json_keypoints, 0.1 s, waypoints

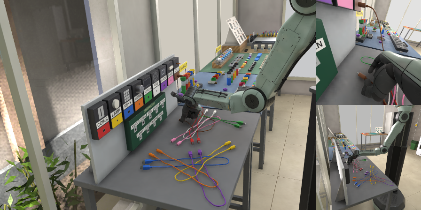R 279 -622 866, 27 -32 -91, -77 -64 0, 11, tips 22 35 129, 24 77 131, 8 52 89, -13 48 79. Base. Camera 831 767 1550, -26 -89 -36, -95 31 -8
{"arm": {"points": [246.3, -582.8, 974.7, 290.8, -611.8, 866.0, 267.2, -631.3, 865.9], "thumb": [22.1, 35.2, 128.7], "index": [23.7, 77.4, 130.6], "middle": [8.2, 52.5, 89.0], "ring": [-13.4, 48.2, 79.3]}, "base": [0.0, 0.0, 0.000]}

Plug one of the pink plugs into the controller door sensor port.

{"arm": {"points": [230.2, -562.0, 987.2, 274.3, -591.1, 878.5, 251.4, -610.5, 878.5], "thumb": [22.1, 35.5, 128.7], "index": [23.9, 78.4, 130.5], "middle": [8.2, 52.5, 90.0], "ring": [-13.4, 48.4, 79.1]}, "base": [0.2, 0.0, 0.001]}
